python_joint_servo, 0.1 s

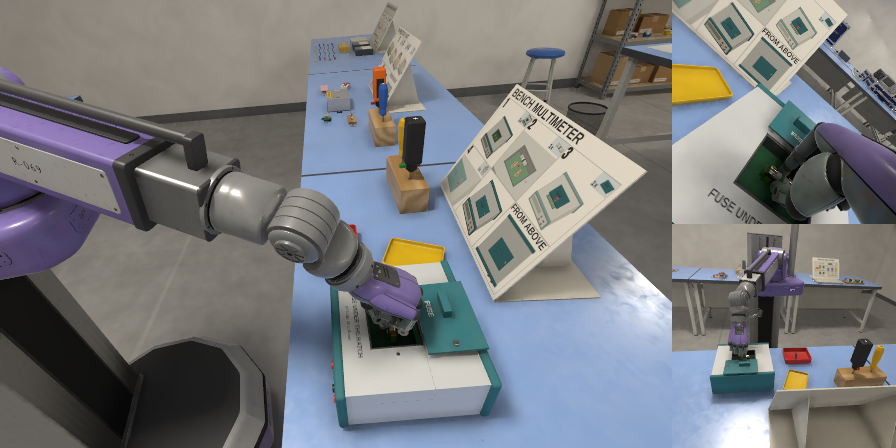R joints 32 79 63 16 -48 -30, 603 -289 83, -5 0 -100, 98 -18 -5, 0, tips 15 40 122, 16 62 122, 7 32 70, -8 29 64, -18 31 57. Torso joints 653. Camera 485 -587 517, 13 78 -61, 97 -22 -7
arm.servo_j([0.563, 1.378, 0.063, 0.284, -0.833, -0.517])
arm.gripper.move(0.000)
arm.move_thumb(0.015, 0.040, 0.122)
arm.move_index(0.016, 0.062, 0.122)
arm.move_middle(0.007, 0.032, 0.070)
arm.move_ring(-0.008, 0.029, 0.064)
arm.move_little(-0.018, 0.031, 0.057)
torso.move(0.653)

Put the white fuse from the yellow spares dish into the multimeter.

arm.servo_j([0.563, 1.377, 0.063, 0.284, -0.832, -0.517])
arm.move_thumb(0.015, 0.038, 0.122)
arm.move_index(0.015, 0.064, 0.123)
arm.move_ring(-0.008, 0.029, 0.063)
arm.move_little(-0.017, 0.031, 0.057)
